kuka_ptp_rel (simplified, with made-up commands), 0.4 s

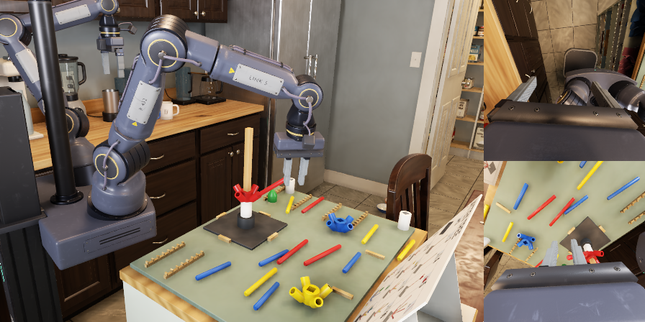R joints 63 14 24 84 -13 72 -95, 360 -521 219, 8 13 -99, -84 54 0, 26. L joints -33 -18 -6 99 -21 107 22, 250 250 407, 0 0 -100, 0 -100 0, 110. Torso joints 584. Base. Camera -328 -1106 580, 62 71 -33, 76 -65 2

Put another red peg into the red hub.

R: PTP_REL {A1 4.82, A2 3.17, A3 -2.56, A4 0.71, A5 8.54, A6 -7.21, A7 4.61}
